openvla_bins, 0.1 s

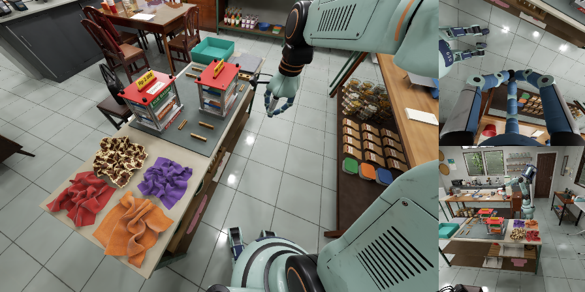R 188 -123 522, -1 55 84, 54 -70 46, 12, tips 0 -14 145, 12 7 146, -11 7 145. Base. Camera 1507, 0 -55 -84

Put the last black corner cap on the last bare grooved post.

128 128 128 128 128 128 0 128 128 128 128 128 128 128 128 128 143 125 141
